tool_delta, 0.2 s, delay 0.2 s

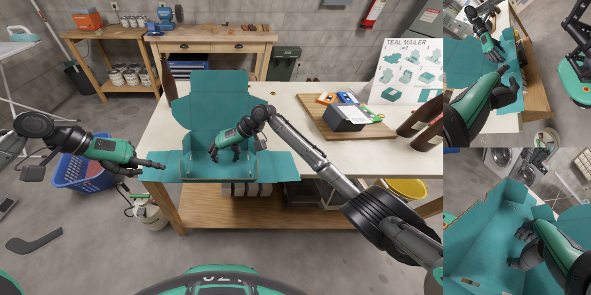R 14 467 368, -1 100 0, -100 -1 3, 50, tips 15 14 125, 21 79 125, 4 80 126, -13 80 121, -28 82 109. L -264 401 256, -5 100 0, -96 -5 -28, 0, tips 32 -83 88, 26 -143 97, 6 -40 64, -10 -38 59, -21 -37 54. Base. Head 0 45. Camera 1385, 0 74 67, 100 0 0

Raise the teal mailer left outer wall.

R500497510500501500502t502498501i500500500m499499501r500500500l500500500 L510511508505502493500t500500500i501499499m500500500r500500500l501500501 B500500500
